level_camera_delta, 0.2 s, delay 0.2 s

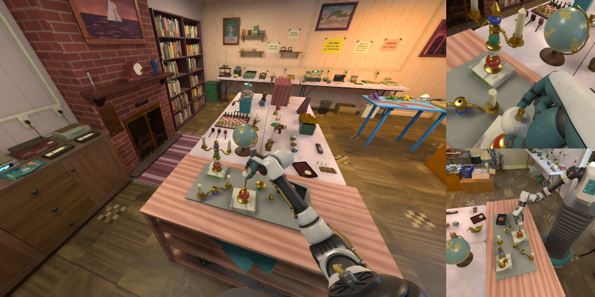R 118 530 531, -41 91 -2, -4 0 100, 22, tips 15 20 124, 15 70 125, 6 45 63, -10 43 56, -22 42 51. Base. Camera 1556, 0 58 81, 100 0 0

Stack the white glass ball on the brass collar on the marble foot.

R500587499500500500485t501517496i502484496m500500500r500500500l500500500 B500500500
